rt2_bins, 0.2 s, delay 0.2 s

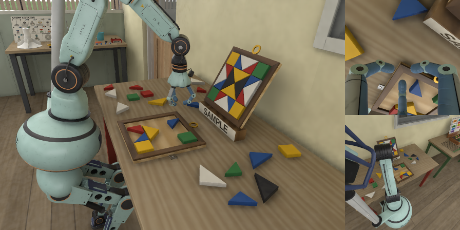R 369 -148 875, 0 0 -100, -1 -100 0, 38, tips 0 -27 132, 23 14 132, -23 13 132. Base. Camera -36 -1009 1323, 36 81 -47, 92 -39 2

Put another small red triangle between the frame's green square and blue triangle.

0 157 158 128 129 128 154 187 128 128 128 128 128 128 128 128 128 128 128 128
